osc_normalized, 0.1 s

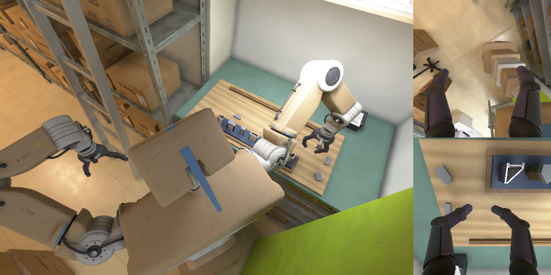R 35 -630 130, 0 1 -100, 90 44 1, 35, tips 0 -27 146, 0 25 146. L 317 258 255, 0 0 -100, 0 -100 0, 126, tips 0 75 146, 0 -74 147. Base. Camera -142 41 979, 47 -24 -85, -45 -89 0

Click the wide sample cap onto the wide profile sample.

[-0.073, -0.107, -0.037, 0.004, -0.004, -0.012, 0.39, 0.000, 0.000, 0.000, 0.000, 0.000, 0.000, 0.000, 0.000, 0.000, 0.000, 0.000, 0.000, -1.00, 0.000, 0.000, 0.000, 0.000, 0.000, 0.000, 0.000, 0.000, 0.000]
